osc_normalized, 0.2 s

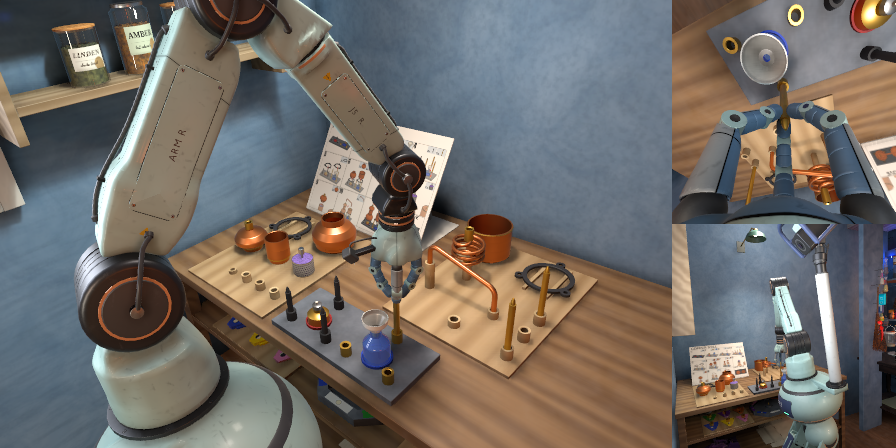R -121 -411 912, 3 -1 -100, 64 -77 3, 7, tips 0 -11 146, 11 6 146, -10 5 146. Base. Camera -579 149 1472, 64 -59 -49, -71 -70 -8

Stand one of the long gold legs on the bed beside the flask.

[0.000, 0.000, 0.000, 0.000, 0.000, 0.000, 0.93, 0.000, -0.044, 0.019, 0.069, 0.044, 0.038, -0.069, 0.031, 0.031, 0.000, 0.000, 0.000]
